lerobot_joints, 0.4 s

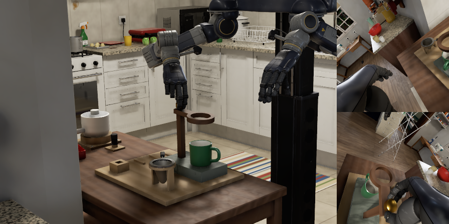R joints 27 71 -73 91 72 -69 -4, 501 2 1096, 0 0 -100, 47 88 0, 23, tips 15 27 124, 24 65 125, 6 66 125, -10 43 56, -22 41 51. L joints 88 72 -65 120 70 -86 23, 409 342 1160, 0 0 -100, -100 0 0, 96, tips 15 12 123, 21 -106 124, 4 -106 125, -13 -107 122, -28 -104 102. Torso joints 699. Base. Camera 1707 1436 1525, -61 -76 -24, -77 63 -3
{"right_j1.pos": 27.5, "right_j2.pos": 70.6, "right_j3.pos": -73.1, "right_j4.pos": 91.0, "right_j5.pos": 72.4, "right_j6.pos": -69.4, "right_j7.pos": -4.2, "right_grip.pos": 24, "right_thumb_x.pos": 14.6, "right_thumb_y.pos": 27.3, "right_thumb_z.pos": 124.1, "right_index_x.pos": 23.9, "right_index_y.pos": 65.0, "right_index_z.pos": 125.0, "right_middle_x.pos": 6.0, "right_middle_y.pos": 65.6, "right_middle_z.pos": 124.9, "right_ring_x.pos": -9.9, "right_ring_y.pos": 42.9, "right_ring_z.pos": 56.2, "right_little_x.pos": -22.0, "right_little_y.pos": 41.5, "right_little_z.pos": 51.2, "left_j1.pos": 88.0, "left_j2.pos": 71.9, "left_j3.pos": -65.4, "left_j4.pos": 120.4, "left_j5.pos": 69.5, "left_j6.pos": -86.2, "left_j7.pos": 23.4, "left_grip.pos": 100, "left_thumb_x.pos": 15.1, "left_thumb_y.pos": 12.0, "left_thumb_z.pos": 123.1, "left_index_x.pos": 21.1, "left_index_y.pos": -105.7, "left_index_z.pos": 124.2, "left_middle_x.pos": 4.0, "left_middle_y.pos": -106.2, "left_middle_z.pos": 125.3, "left_ring_x.pos": -12.5, "left_ring_y.pos": -106.9, "left_ring_z.pos": 121.5, "left_little_x.pos": -28.1, "left_little_y.pos": -104.4, "left_little_z.pos": 102.2, "t1.pos": 698.6, "forward.pos": 0.0, "left.pos": 0.0, "turn_left.pos": 0.0}

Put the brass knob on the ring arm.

{"right_j1.pos": 21.8, "right_j2.pos": 71.3, "right_j3.pos": -76.8, "right_j4.pos": 100.0, "right_j5.pos": 44.1, "right_j6.pos": -82.1, "right_j7.pos": 50.3, "right_grip.pos": 8, "right_thumb_x.pos": 16.5, "right_thumb_y.pos": 38.2, "right_thumb_z.pos": 121.2, "right_index_x.pos": 23.4, "right_index_y.pos": 61.5, "right_index_z.pos": 124.0, "right_middle_x.pos": 6.0, "right_middle_y.pos": 61.2, "right_middle_z.pos": 123.4, "right_ring_x.pos": -9.8, "right_ring_y.pos": 43.1, "right_ring_z.pos": 56.0, "right_little_x.pos": -21.1, "right_little_y.pos": 41.5, "right_little_z.pos": 51.4, "left_j1.pos": 87.9, "left_j2.pos": 72.1, "left_j3.pos": -65.2, "left_j4.pos": 120.3, "left_j5.pos": 69.7, "left_j6.pos": -86.3, "left_j7.pos": 23.4, "left_grip.pos": 100, "left_thumb_x.pos": 15.1, "left_thumb_y.pos": 12.0, "left_thumb_z.pos": 123.1, "left_index_x.pos": 21.1, "left_index_y.pos": -105.7, "left_index_z.pos": 124.2, "left_middle_x.pos": 4.0, "left_middle_y.pos": -106.2, "left_middle_z.pos": 125.3, "left_ring_x.pos": -12.5, "left_ring_y.pos": -106.9, "left_ring_z.pos": 121.5, "left_little_x.pos": -28.1, "left_little_y.pos": -104.4, "left_little_z.pos": 102.2, "t1.pos": 697.1, "forward.pos": 0.1, "left.pos": -0.1, "turn_left.pos": 0.0}
